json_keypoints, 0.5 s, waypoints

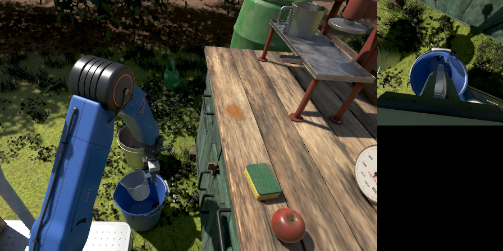R 502 463 361, 1 0 -100, 27 -96 0, 22. Camera 572 -263 1392, 8 74 -67, 100 -3 9
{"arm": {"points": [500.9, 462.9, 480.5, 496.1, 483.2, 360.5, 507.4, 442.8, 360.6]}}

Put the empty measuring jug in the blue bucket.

{"arm": {"points": [506.1, 463.8, 294.4, 497.9, 472.4, 174.6, 503.2, 453.1, 174.5]}}
